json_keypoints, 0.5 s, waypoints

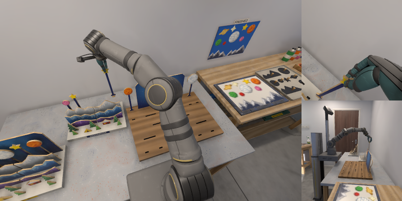R 632 180 340, 0 0 -100, 100 -6 0, 1, tips 12 32 105, 18 46 105, 3 47 105. Base. Head -18 49. Camera 15 135 760, 62 -20 -75, -31 -95 0
{"arm": {"points": [632.6, 180.0, 460.1, 621.6, 180.9, 340.1, 643.0, 179.7, 340.1], "thumb": [12.2, 32.2, 104.8], "index": [17.6, 45.6, 105.5], "middle": [3.3, 46.8, 104.9]}, "base": [0.0, 0.0, 0.000], "head": [-0.314, 0.855]}

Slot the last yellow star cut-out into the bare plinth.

{"arm": {"points": [642.5, 242.6, 369.3, 633.1, 243.6, 249.3, 653.1, 242.5, 249.4], "thumb": [13.6, 44.8, 100.0], "index": [16.9, 37.0, 102.2], "middle": [3.7, 43.8, 103.7]}, "base": [0.0, 0.2, 0.000]}
